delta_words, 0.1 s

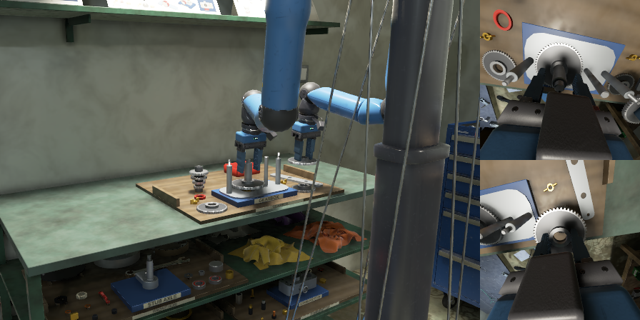R 227 347 1603, -5 100 8, 82 0 57, 42. L 33 368 1513, -6 99 9, 82 0 57, 56. Base. Camera 483, 0 22 98, 100 -1 0

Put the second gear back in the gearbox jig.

R left 23 up 47 near 11 tipaway 0 close 10 L left 7 up 48 near 8 B500500500
